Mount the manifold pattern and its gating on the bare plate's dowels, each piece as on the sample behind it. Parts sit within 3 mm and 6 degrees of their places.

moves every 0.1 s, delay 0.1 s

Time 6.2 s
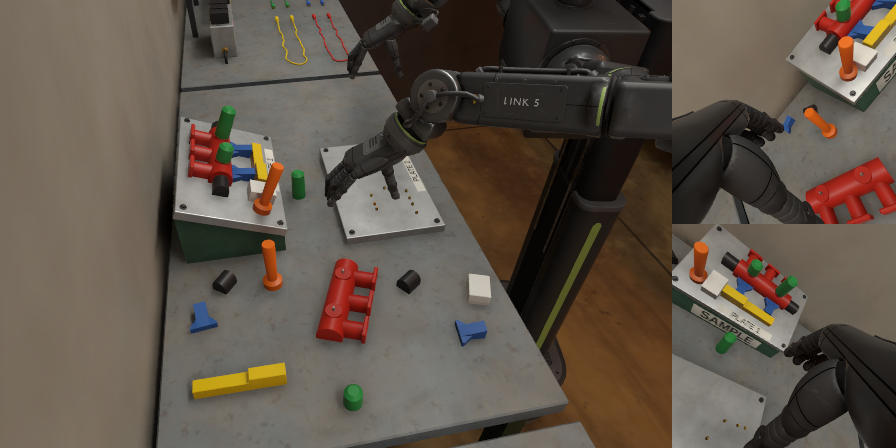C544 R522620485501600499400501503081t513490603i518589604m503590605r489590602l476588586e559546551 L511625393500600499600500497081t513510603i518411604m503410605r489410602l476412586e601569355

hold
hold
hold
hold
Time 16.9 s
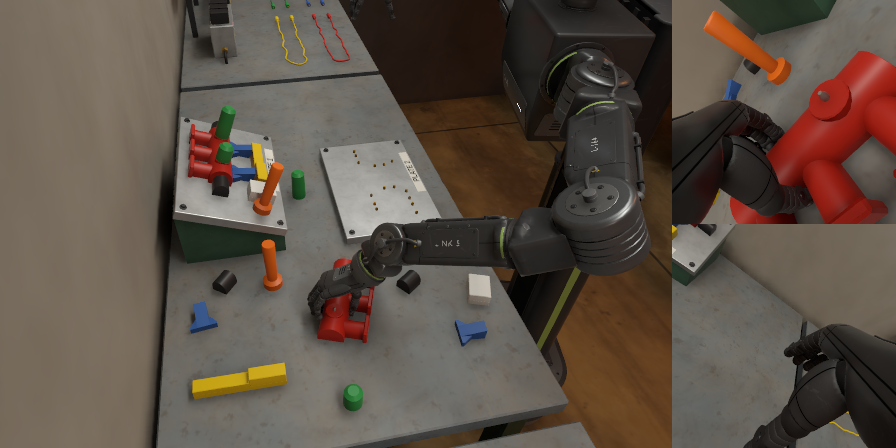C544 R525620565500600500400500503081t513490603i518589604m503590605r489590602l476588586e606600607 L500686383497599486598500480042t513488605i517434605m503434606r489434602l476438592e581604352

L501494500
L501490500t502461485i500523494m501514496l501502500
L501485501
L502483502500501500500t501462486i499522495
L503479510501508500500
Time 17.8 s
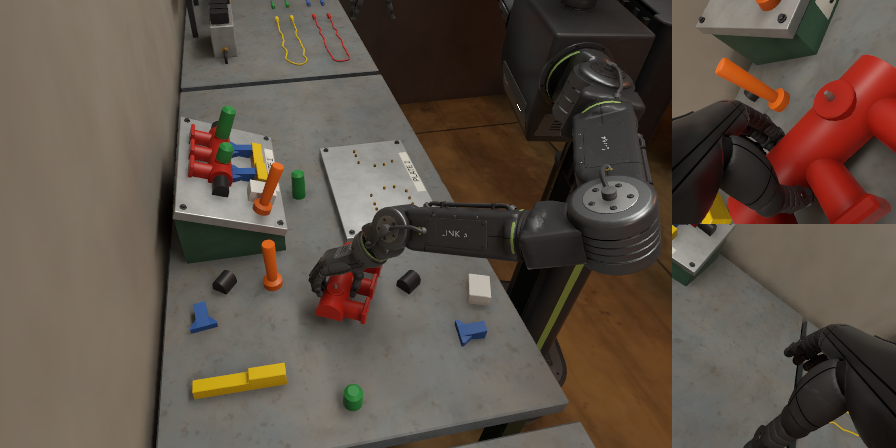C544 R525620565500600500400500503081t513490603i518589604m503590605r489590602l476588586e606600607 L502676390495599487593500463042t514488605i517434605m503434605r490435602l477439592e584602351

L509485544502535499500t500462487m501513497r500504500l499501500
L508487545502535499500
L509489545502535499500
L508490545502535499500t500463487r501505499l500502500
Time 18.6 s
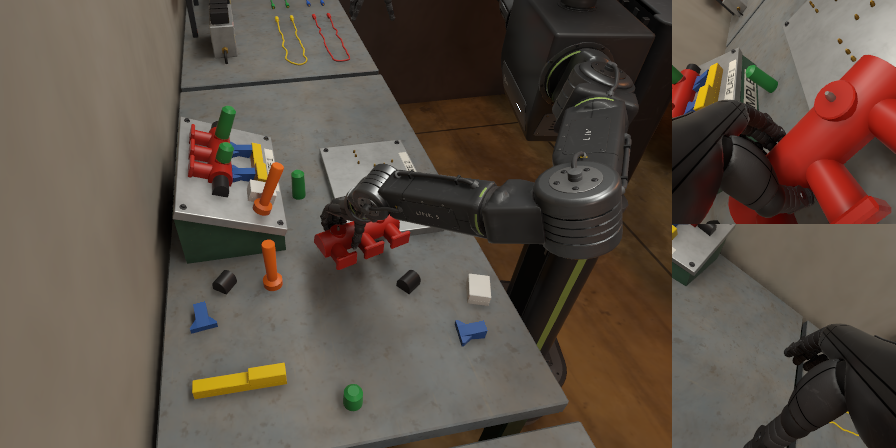C544 R525620565500600500400500503081t513490603i518589604m503590605r489590602l476588586e606600607 L506670418491599496540500408042t514488605i518434605m504434605r490435602l477439592e574600355

L509494545501535498500
L509495545501535497500
L509495545501535498500t499463488m500512497r500504500e461503528
L508495544500535498500e460502531
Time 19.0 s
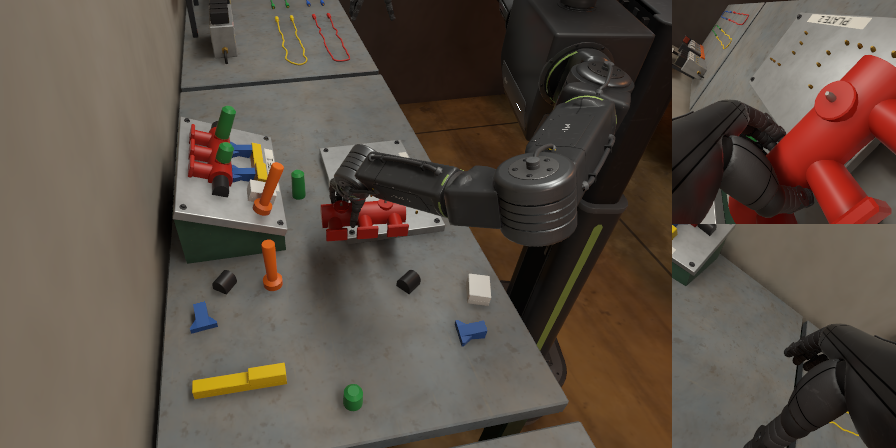C544 R525620565500600500400500503081t513490603i518589604m503590605r489590602l476588586e606600607 L509668432492600499501499400042t514488605i518434605m504434605r490435602l477439592e563600361

L508496544500535498500e460502535
L508497544500535498500e460503539
L508497544500535498500
L509497544499535498500
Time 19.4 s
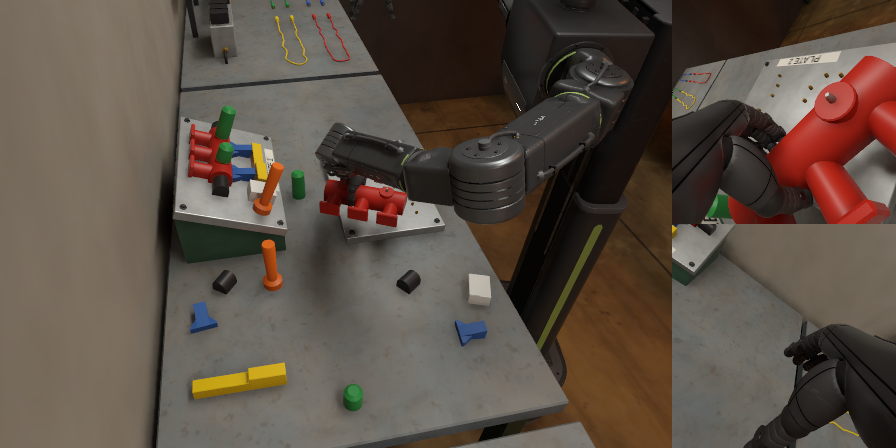C544 R525620565500600500400500503081t513490603i518589604m503590605r489590602l476588586e606600607 L511668447495600502462500407042t513488605i518434605m503434605r490434602l477438592e550601371

L509498544499535498500
L509499544498534498500
L508500544499534499500t500464489i499519496l499502500e469505557
L508501544498534499500e473502560
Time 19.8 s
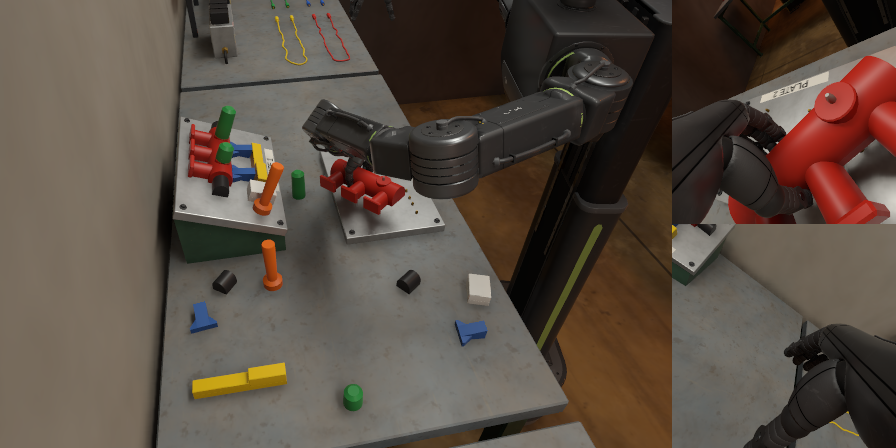C544 R525620565500600500400500503081t513490603i518589604m503590605r489590602l476588586e606600607 L514668461498600502430500429042t513489605i518434605m503434605r490434602l477438592e539603386

L508502544498535499500e476495565
L509504543498534500500e479491570
L508506540498532500500e485494568
L507509534499527500500e491498559
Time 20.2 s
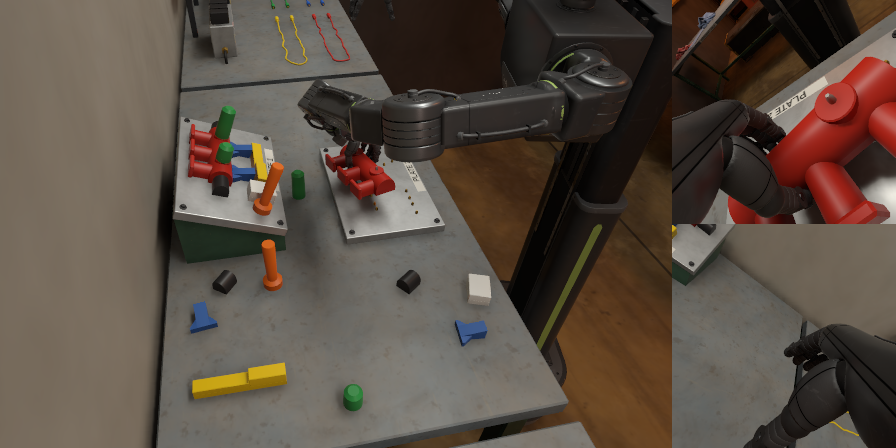C544 R525620565500600500400500503081t513490603i518589604m503590605r489590602l476588586e606601607 L516670475500600501408500461042t512489605i518434605m503434605r490434602l476438592e531603406

L506511526499521500500e495499550
L504509516499514501500e498498534
hold
hold
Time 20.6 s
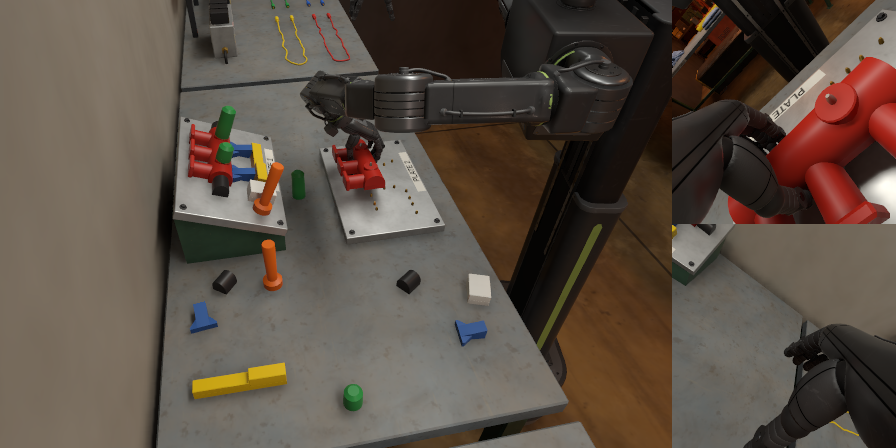C544 R525620565500600500400500503081t513490603i518589604m503590605r489590602l476588586e606600607 L517673484500600500401500483042t512489605i518434605m503434605r490434602l476438592e529602423

hold
L502498499500500500500
hold
L502499499501500500500
L501501498503499501500
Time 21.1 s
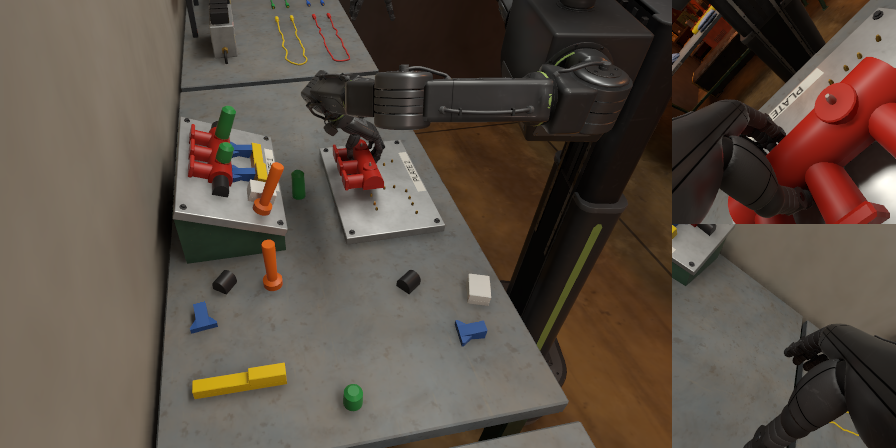C544 R525620565500600500400500503081t513490603i518589604m503590605r489590602l476588586e606600607 L517673484500600500401500484042t512489605i518434605m503434605r490434602l476438592e529602425

L502502497505499501500
L502503497506499501500
L502503497506499501500
L501504498
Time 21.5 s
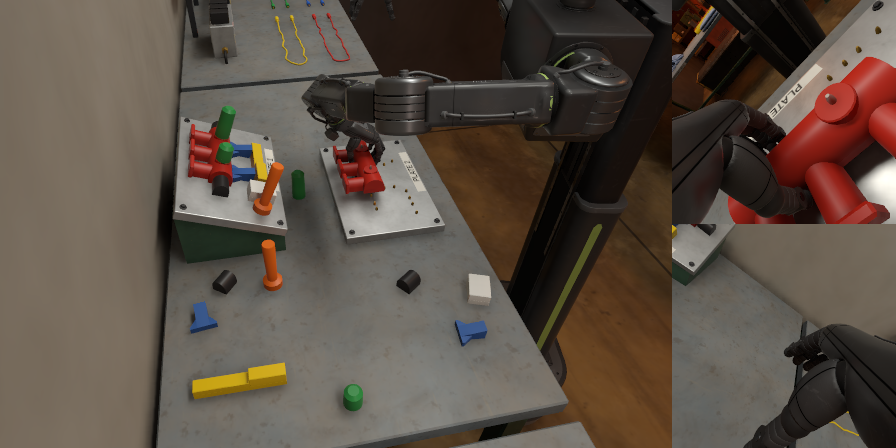C544 R525620565500600500400500503081t513490603i518589604m503590605r489590602l476588586e606600607 L518675484499600505401500483042t512489605i518434605m503434605r490434602l476438592e529603422

L501505499t502464489l500502500
L501505499
L501505499
L501504499
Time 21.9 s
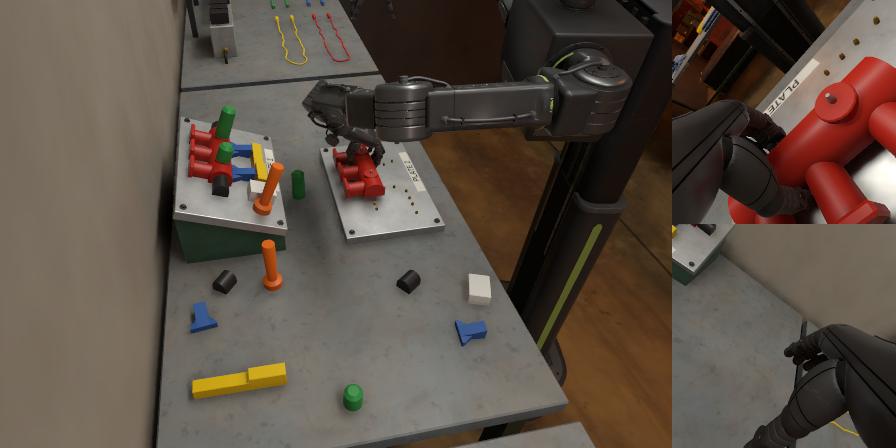C544 R525620565500600500400500503081t513490603i518589604m503590605r489590602l476588586e606600607 L518677484499600508401500483042t513489605i518434605m503434605r490434602l476439592e529604421

L501504499
L501504499
L502505499
L502505499
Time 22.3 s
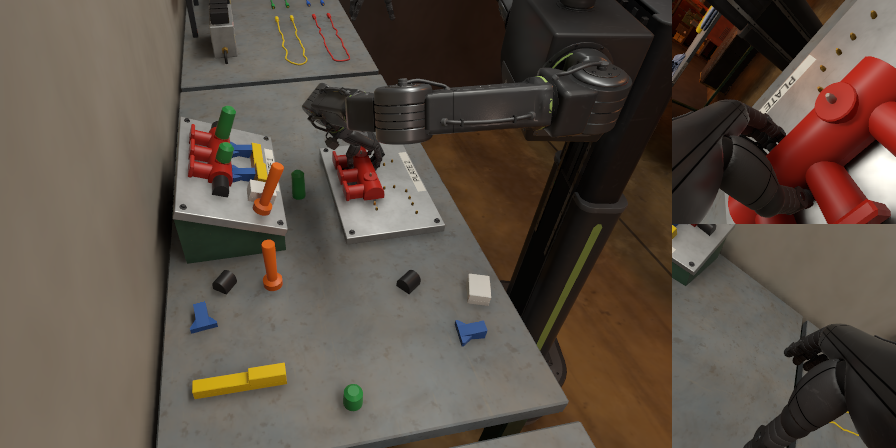C544 R525620565500600500400500503081t513490603i518589604m503590605r489590602l476588586e606600607 L517679484498600508401500483042t513489605i518434605m503434605r490434602l476439592e529606421

L502505499
L502504499
L501503499
hold
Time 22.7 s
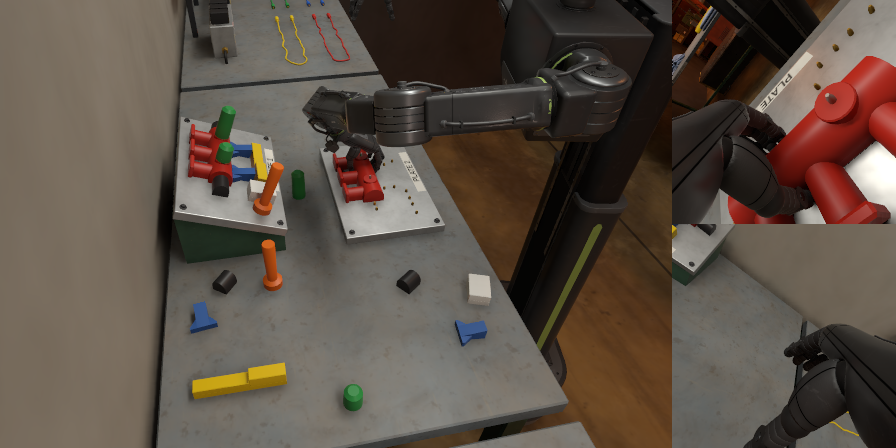C544 R525620565500600500400500503081t513490603i518589604m503590605r489590602l476588586e606600607 L518681484499600508401500483042t513489605i518435605m503434605r490435602l476439592e529607421

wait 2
L501504499t500472493i499514497m501508498r500503500l500501500
Lt500490499i500505499m500503499r500501500
Lt500501500i500499500m500499500r500499500l500499500
L501503499t500501500l500498500
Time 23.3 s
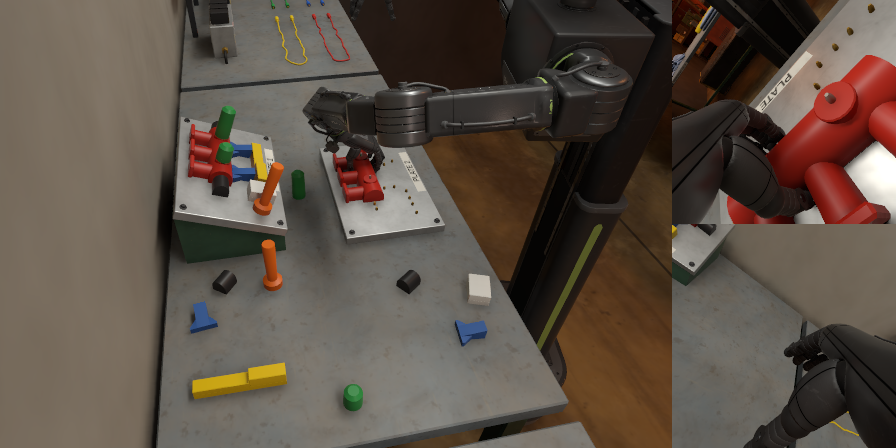C544 R525620565500600500400500503081t513490603i518589604m503590605r489590602l476588586e606600607 L518681484499600508401500483044t513490605i517434605m503434605r490434602l477438592e529608421

Lt500501500i500498500m500498500r500498500l500498500
L501500499500500500500t500501500i500497500m500497500r500497500l500497500
R501499499 L501490499t500505499i500493500m500494500r500494500l500493500e499492501
L501477499t500508499i500488500m500492500r500492500l500490500e499483498
L501462499t500504500i500492500m500495500r500493500e499475495
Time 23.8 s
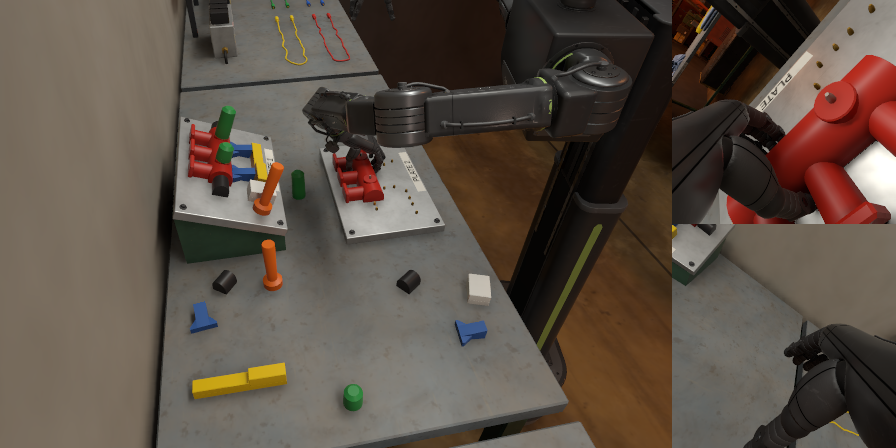C544 R525620565500600500400500503081t513490603i518589604m503590605r489590602l476588586e606600607 L518680484499600508401500483050t513493604i518431605m503430605r490431602l477434592e529607421

L502456499t500500501i500499500m500499500r500498500e500474494
L501465498t500497500l500498500
L501480498
hold
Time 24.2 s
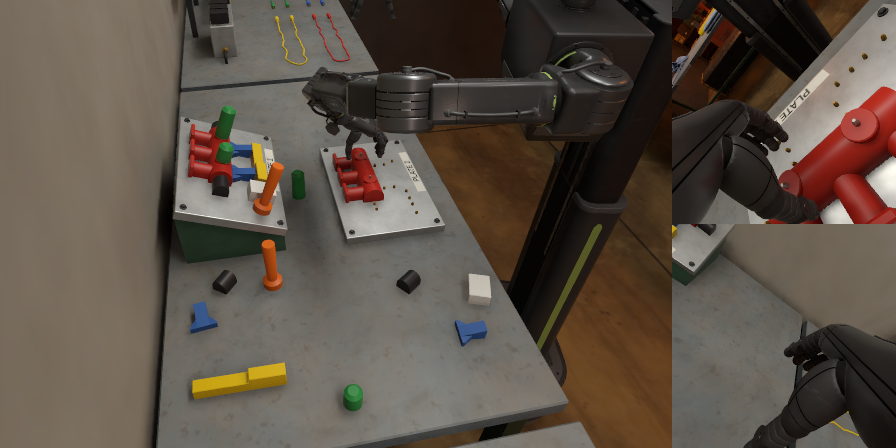C544 R525620565500600500400500503081t513490603i518589604m503590605r489590602l476588586e606601607 L518668484498600508401500483059t513497605i518425605m503426605r490425602l477425592e529599419

L501497499
hold
hold
hold
hold
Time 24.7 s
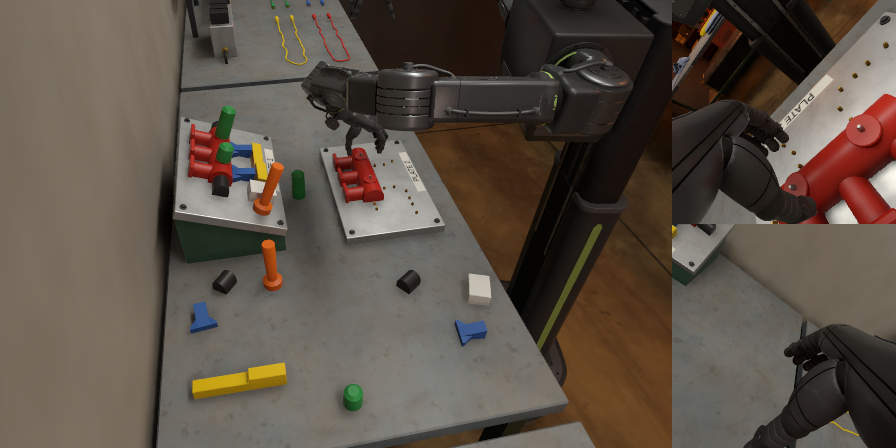C544 R525620565500600500400500503081t513490603i518589604m503590605r489590602l476588586e606601607 L518667484499600508401500483057t513495604i518426605m503426605r490426602l477426592e529598419

L501500498
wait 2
B498500505
L501499499 B492499519
B485498537
B479497550
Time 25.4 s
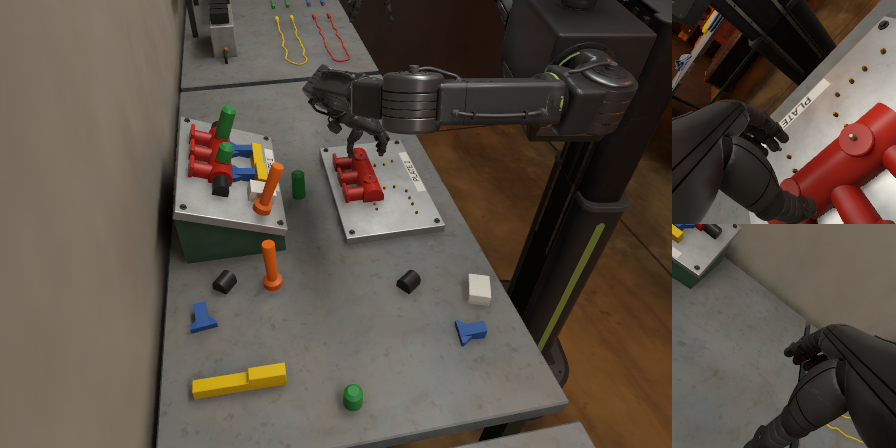C544 R523620562500600500400500499081t513490603i518589604m503590605r489590602l476588586e605601606 L519667480499600508402500479057t513495604i517426605m503426605r490426602l477426592e532598416

B478496554
B480497548
B487498533
B494499514
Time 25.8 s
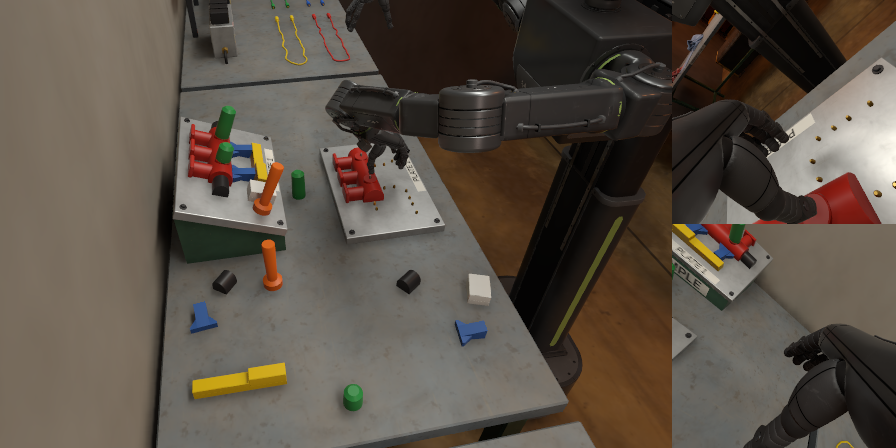C544 R522620547500600500401500485081t513490603i518589604m503590605r489590602l476588586e594601603 L530666465497600508406500465057t513495604i518426605m503426605r490426602l477426592e550598405

hold
hold
hold
hold
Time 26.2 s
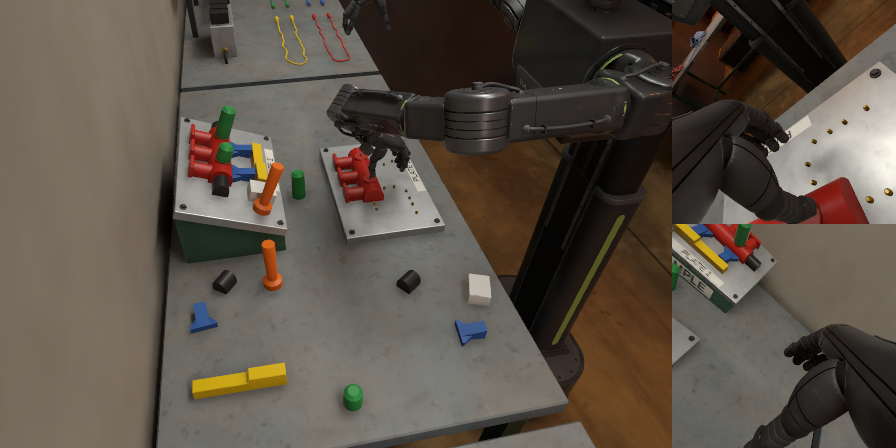C544 R521620546501600500401500484081t513490603i518589604m503590605r489590602l476588586e593600603 L529667465497600507407500464057t513495604i518426605m503426605r490426602l477426592e554598403

hold
Lt500502501i500498501m500499500r500502500
Lt500507501i501492501m501495501r500515496l501506501
Lt500512500i502491500m501489500r501535479l504528496
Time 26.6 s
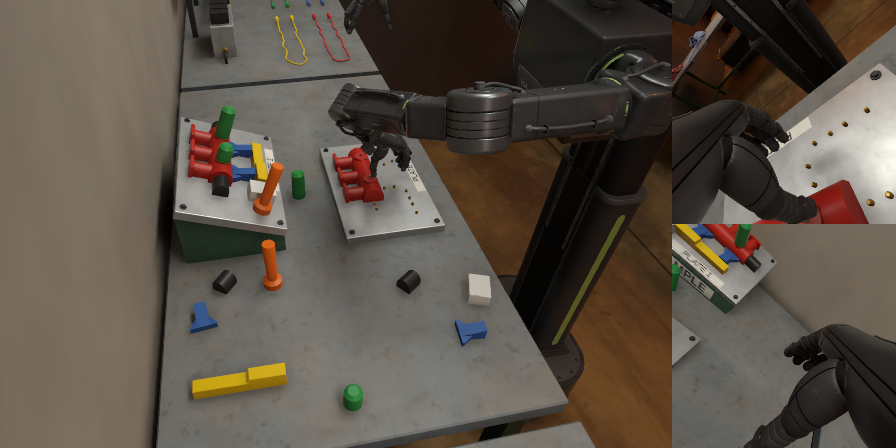C544 R521620546500600500401500484081t513490603i518589604m503590605r489590602l476588586e593601603 L530666464497600507407500464059t513497605i518424606m503426605r490427602l477426592e554598403

Lt500512499i502491499m502486500r502536464l506541478
Lt500508498i502492498m501489499r502523463l503532460
Ll501512463
hold
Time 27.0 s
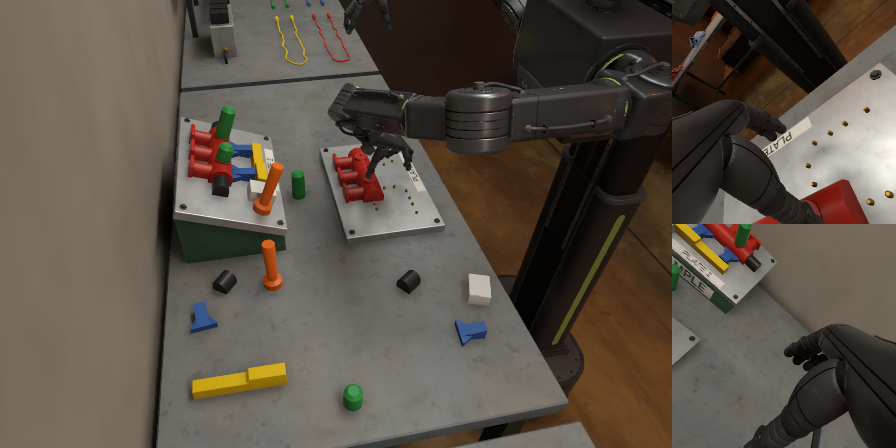C544 R521620546500600500401500484081t513490603i518589604m503590605r489590602l476588586e593601603 L530666464497600508407500464081t513509604i520412605m505411605r491466564l482469563e554598403

Li500499500
Lr500500496l500499498
Lr500499496
hold
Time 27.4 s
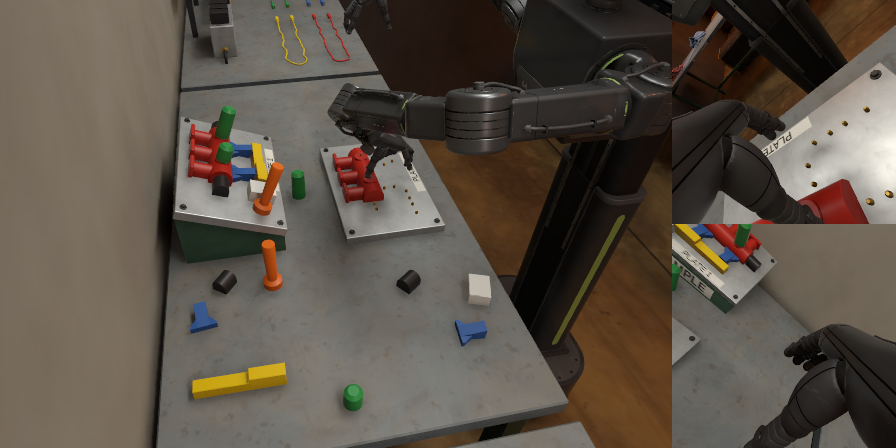C544 R521620546500600500401500484081t513490603i518589604m503590605r489590602l476588586e593601603 L530667464497600507407500464081t513510603i520410604m505410605r492467558l482467551e554598403

hold
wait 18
L507494489500495500500t500493501i500502500m500503500
L514488476499490500500t500490501i500508501m500508500
L523487460499484500500t500492501m500506500e522484449
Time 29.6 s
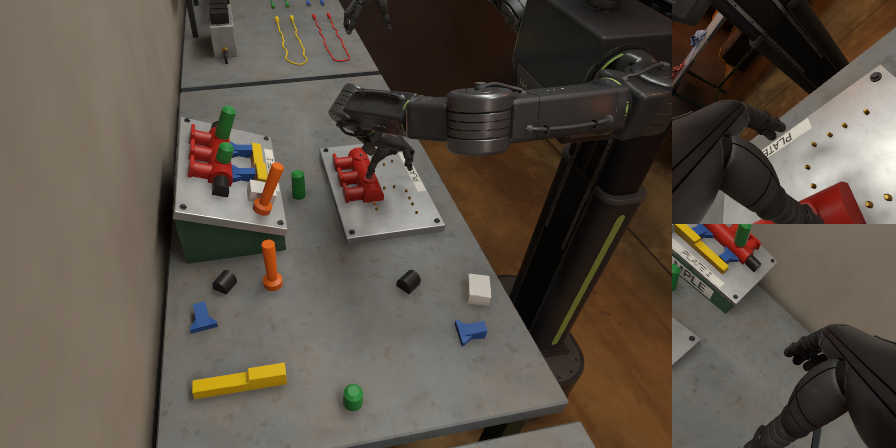C544 R521620546500600500401500484081t513490603i518589604m503590605r489590602l476588586e593601603 L531666463497600507408500462081t513507604i520413605m505412605r492466556l482467550e554598402

L530489448499479499500i500507500m500506500e532482438
L535494440499476498500t500496500i500502500m500502500e541485433
L538498437499474498500t500499500i500502500m500504500
L538502436499473498500m500502500
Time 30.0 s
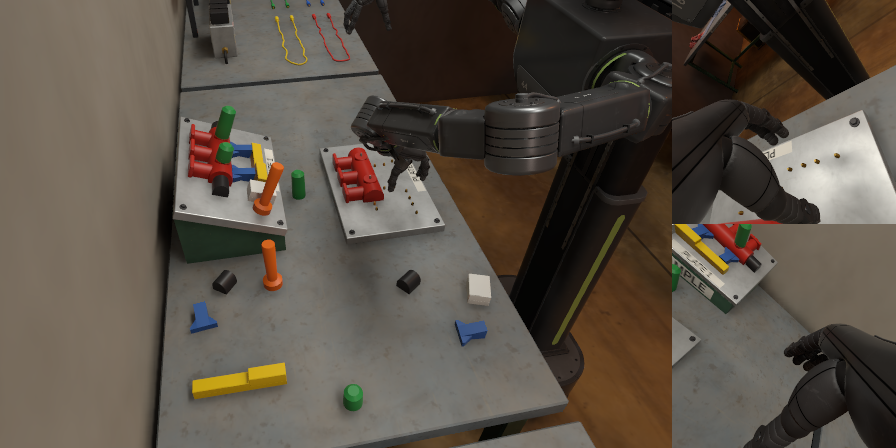C544 R521620546500600500401500484081t513490603i518589604m503590605r489590602l476588586e593601603 L539663447496600505419499442068t513500604i520420605m505419605r492466556l482467550e563592384

L538504436499473498500e563498439
L539506436499473497500e570506443
L539508437499473497500e574514450
L539510437499473497500e580518456
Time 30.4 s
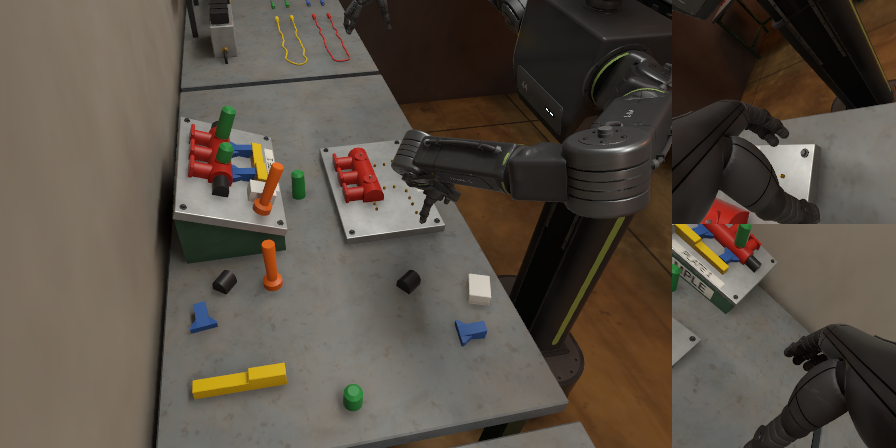C544 R521620546500600500401500484081t513490603i518589604m503590605r489590602l476588586e593601603 L551664426496600503440500420067t513500604i520421605m505420605r492466556l482467550e582592363

L538513437499474497500e583522464
L537516438499474497500e582523474
L535518442498476497500
L529520451498480497500
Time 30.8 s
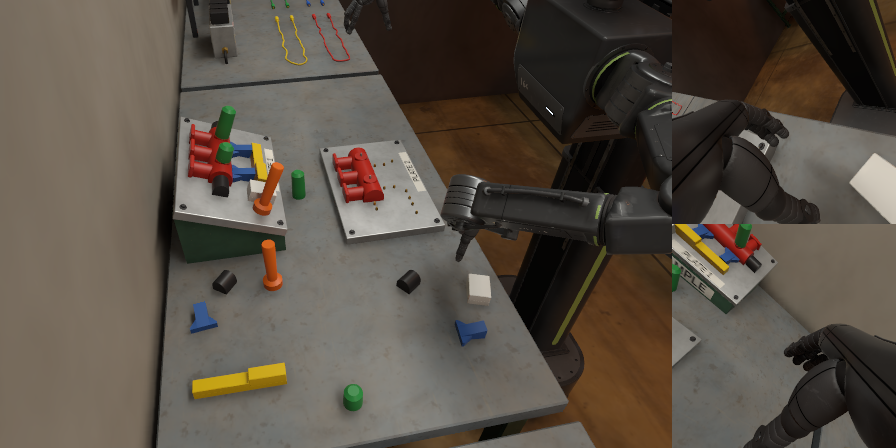C544 R522620546500600500401500484081t513490603i518589604m503590605r489590602l476588586e593600603 L563668406498600502465501406067t513500604i520421605m505420605r492466556l482467550e609598350

L523521463499485498500
L514516477499490499500
hold
hold
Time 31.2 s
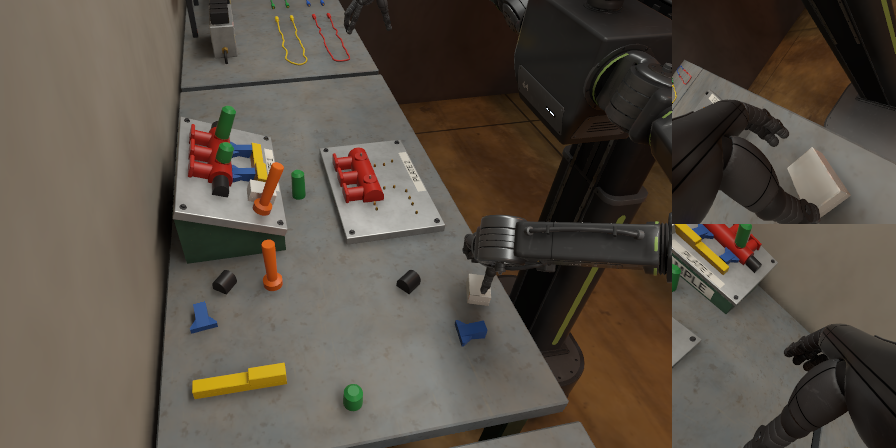C544 R522620546500600500401500484081t513490603i518589604m503590605r489590602l476588586e593600603 L569674394499600501482501402067t513500604i520421605m505420605r492466556l482467550e625603347

hold
hold
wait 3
L500500501
hold
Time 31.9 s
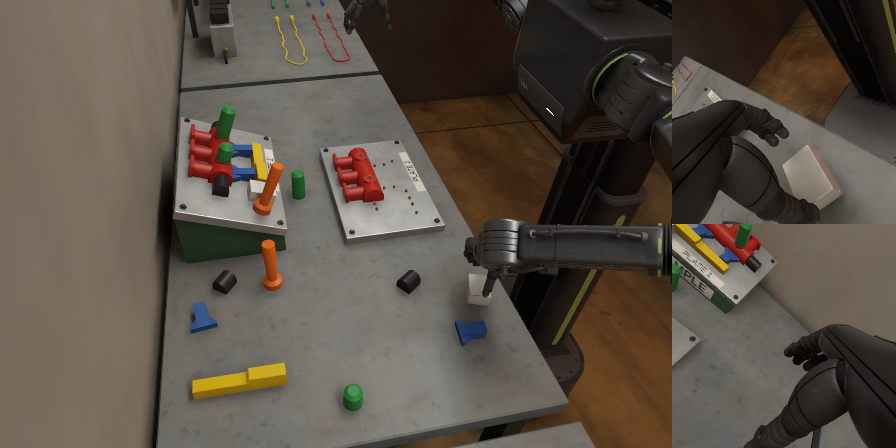C544 R521620546500600500401500484081t513490603i518589604m503590605r489590602l476588586e593600603 L570675394500600500483500402067t513500604i520421605m505420605r492466556l482467550e627603347

hold
hold
L500505500
L499511501
L499517501
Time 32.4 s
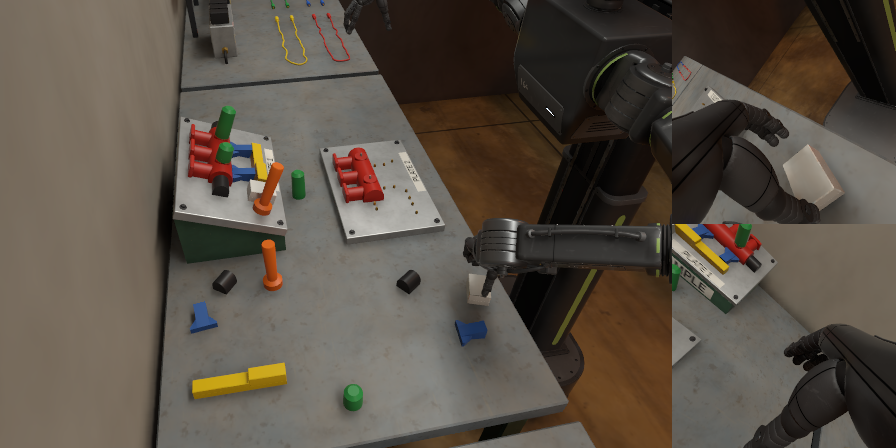C544 R521620546500600500401500484081t513490603i518589604m503590605r489590602l476588586e593600603 L569675394500600500483500402067t513500604i520421605m505420605r492466556l482467550e626603347

L500519501t500496500i500504500m500503500
L500518500t500490500i500509500m500509500
L501515500t500488500i500512500m500512500
L501510500t500496500i500502500m500502500
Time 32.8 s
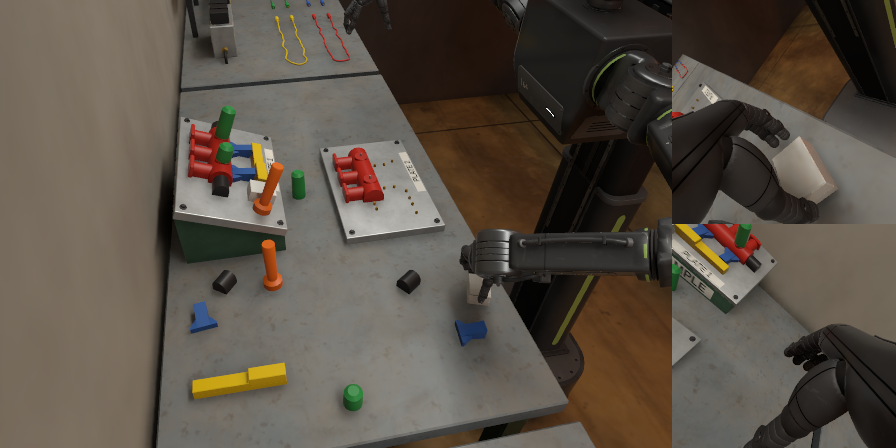C544 R521620546500600500401500484081t513490603i518589604m503590605r489590602l476588586e593600603 L569681394500600500483500402059t513496604i520425605m505424605r492466556l482467550e623604347

Lt500491500i499504500m500502500r500500498l501500499
Lt501482498i499507500m500506499l501500498
Lt502478497i499510499m500509498r500500497
Li499510499l501500498
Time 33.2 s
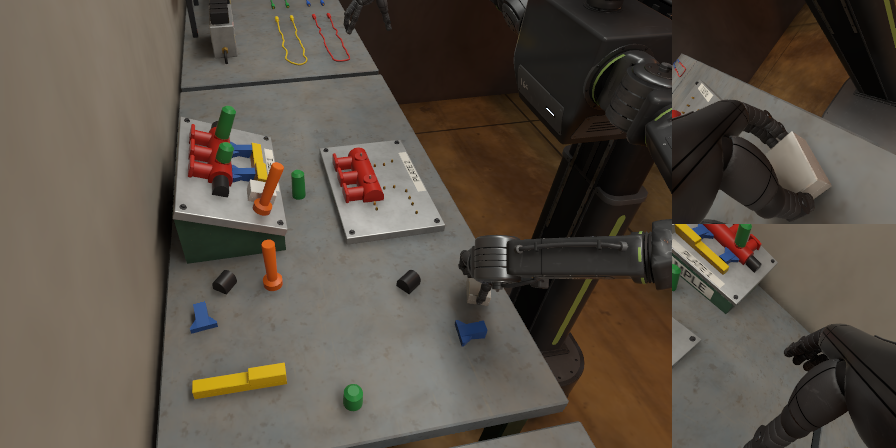C544 R521620546500600500401500484081t513490603i518589604m503590605r489590602l476588586e593600603 L569683394500600500483500402050t512491604i520429605m505428605r492466554l482467549e622604347

Lt502478497i499513499m500511499r500500498l501500498
Lr500500498
Lr500500498l500500498
L501500500
Lm500510498r500500498l500500498
L500495502500501500500
L499485505500503500500
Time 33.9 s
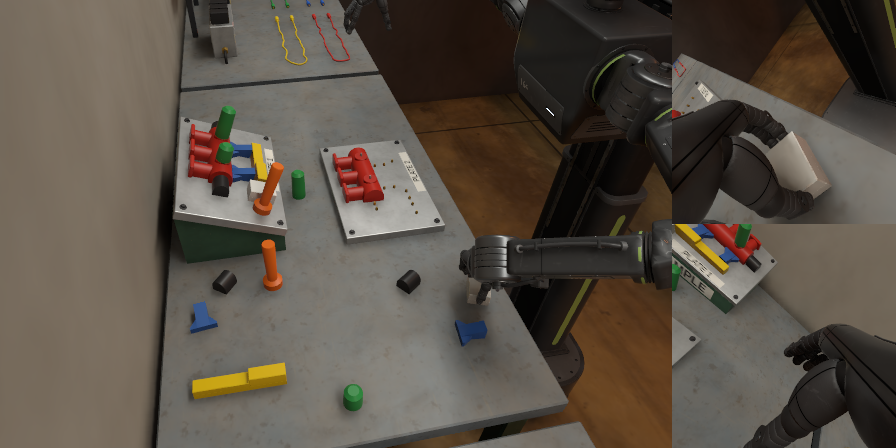C544 R521620546500600500401500484081t513490603i518589604m503590605r489590602l476588586e593600603 L569683394500600500483500402049t512491604i520430605m505429605r492466550l482467545e622604347

L494477516500508500500r500499498l500499499
L489474530500516500500
L483477544500524500500
L479481554500529500500
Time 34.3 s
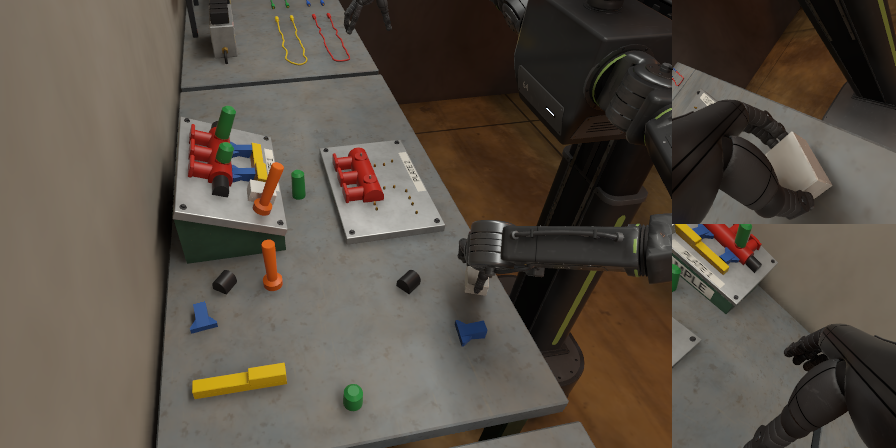C544 R522620546500600500401500484081t513490603i518589604m503590605r489590602l476588586e593600603 L567678398500600500475500403049t513491605i520430605m505429605r492466548l482466544e619603348

L477485559500532500500r499499499l500499499
L477488561500533500500
L477490561500534500500
L477492562501534500500e424498549
